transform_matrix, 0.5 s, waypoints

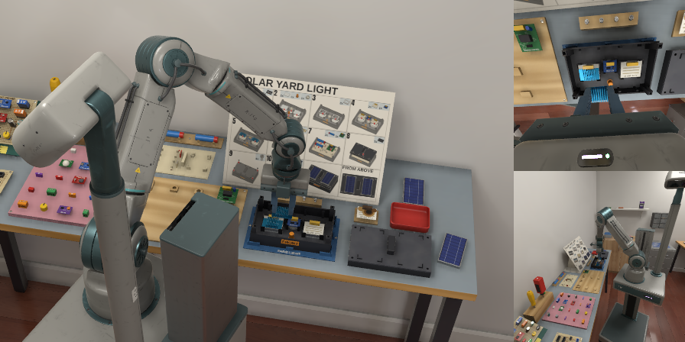R -124 -413 99, 0 1 -100, -94 -33 -1, 29. Base. Camera -643 791 1453, 32 -65 -69, -88 -47 3
matrix: 0.327 -0.945 0.004 -0.124 -0.945 -0.327 0.008 -0.413 -0.006 -0.006 -1.000 0.099; gripper: 0.029
base: 0.000 0.000 0.000

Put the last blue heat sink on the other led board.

matrix: 0.336 -0.942 0.006 -0.192 -0.942 -0.336 0.005 -0.455 -0.003 -0.008 -1.000 0.067; gripper: 0.023
base: 0.000 0.000 -0.001
